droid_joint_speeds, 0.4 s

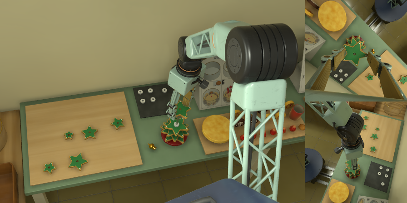R joints 3 28 111 0 41 -38, 714 -37 214, 0 0 -100, -57 82 0, 82. Torso joints 148. Base. Camera -92 374 1424, 57 -21 -80, -24 -97 8

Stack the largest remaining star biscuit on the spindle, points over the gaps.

[0.00, 0.19, 0.10, 0.00, -0.29, 0.00, 0.55, 0.000, 0.000, 0.000, 0.000]
